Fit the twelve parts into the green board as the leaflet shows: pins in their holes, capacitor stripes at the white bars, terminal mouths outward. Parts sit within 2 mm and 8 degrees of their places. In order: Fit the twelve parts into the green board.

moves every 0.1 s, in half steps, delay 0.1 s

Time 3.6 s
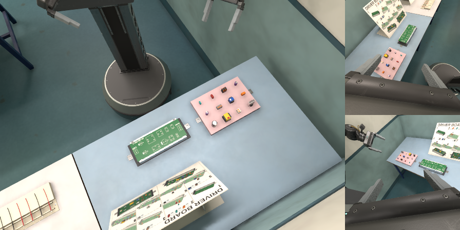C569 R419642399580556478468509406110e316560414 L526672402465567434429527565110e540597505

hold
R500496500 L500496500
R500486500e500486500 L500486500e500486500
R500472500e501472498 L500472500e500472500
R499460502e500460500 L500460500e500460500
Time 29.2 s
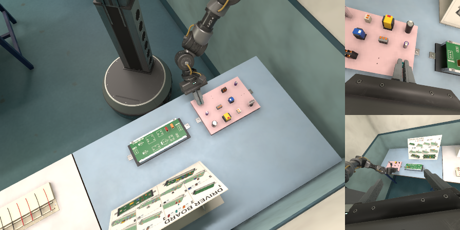C569 R390605397568556453438509422110e298523446 L513748359531575442412500452005e536651425

hold
L500492500
L498480499
L494466494
L489454484
L476452464
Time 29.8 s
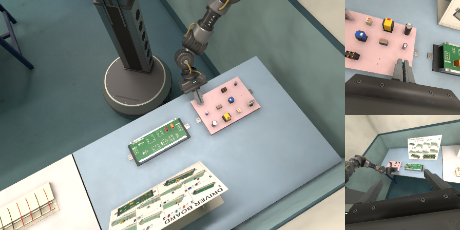C569 R390605397568556453438509422110e298523446 L512744359531576442412500452005e537648425

L459460441
L446474424
L441488416
L439496413
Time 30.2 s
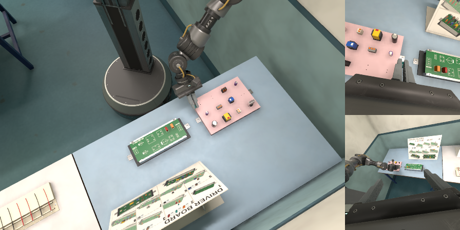C569 R390605397568556453438509422110e298523446 L505736348531575442412500452005e535649420

L441500416
L446502424
L451504434
L461508450
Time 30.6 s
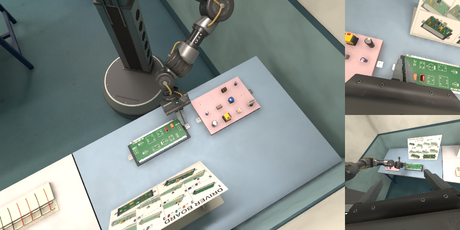C569 R390605397568556453438509422110e298523446 L493736330531576443412500452005e524661412

L472516461
L484520476
L494520491
L500516500
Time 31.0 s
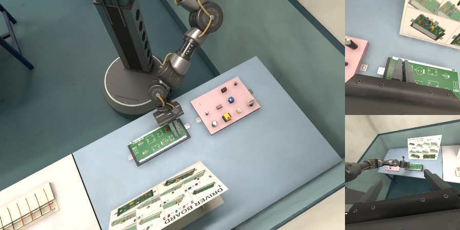C569 R390605397568556453438509422110e298523446 L486739321531576443412500452005e515666406

hold
hold
hold
L499504502
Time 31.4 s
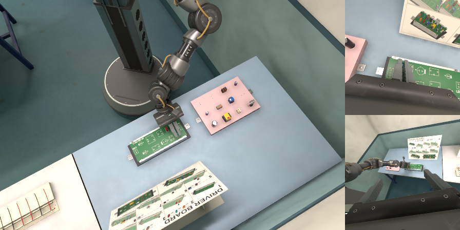C569 R390605397568556453438509422110e298523446 L486741321531575442412500452005e515666405

L497506501
L497508501
L500506500
L500504500
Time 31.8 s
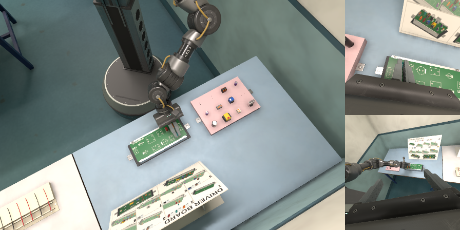C569 R390605397568556453438509422110e298523446 L486743321531576442412500452005e514666405

L500504500
L499506502
hold
L500502500
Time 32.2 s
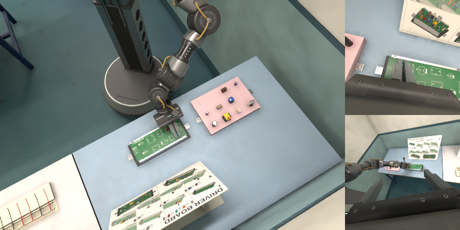C569 R390605397568556453438509422110e298523446 L486744321531575442412500452005e514667405

hold
hold
L500502500
L500504500500500500510
L500502500500500500508
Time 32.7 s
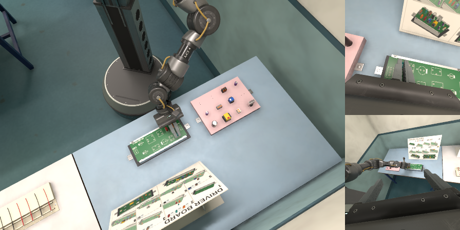C569 R390605397568556453438509422110e298523446 L486744321531575442412500452005e514667405

hold
L500500500
L500496500
L503478502500498500500
